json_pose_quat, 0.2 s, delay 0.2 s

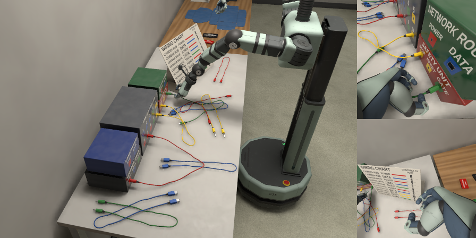R 479 -311 1158, -11 84 -53, 65 -35 -68, 14, tips 14 20 90, 14 58 91, 5 37 62, -8 34 56. L 667 163 857, 66 -40 -63, 0 -84 54, 15, tips 14 -20 90, 14 -58 92, 6 -36 62, -8 -34 55. Base. Camera 339 1552 1867, 17 -74 -65, -98 -21 -1
{"right": {"position": [0.479, -0.311, 1.158], "rotation": [0.467, -0.812, -0.328, -0.123], "gripper": 0.014, "thumb": [0.014, 0.020, 0.090], "index": [0.014, 0.058, 0.091], "middle": [0.005, 0.037, 0.062], "ring": [-0.008, 0.034, 0.056]}, "left": {"position": [0.667, 0.163, 0.857], "rotation": [0.263, 0.897, 0.100, 0.340], "gripper": 0.015, "thumb": [0.014, -0.020, 0.090], "index": [0.014, -0.058, 0.092], "middle": [0.006, -0.036, 0.062], "ring": [-0.008, -0.034, 0.055]}, "base": [0.000, 0.000, 0.000]}

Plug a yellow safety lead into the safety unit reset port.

{"right": {"position": [0.480, -0.311, 1.158], "rotation": [0.468, -0.811, -0.328, -0.123], "index": [0.014, 0.058, 0.092], "middle": [0.006, 0.036, 0.063]}, "left": {"position": [0.685, 0.152, 0.836], "index": [0.015, -0.059, 0.092]}}
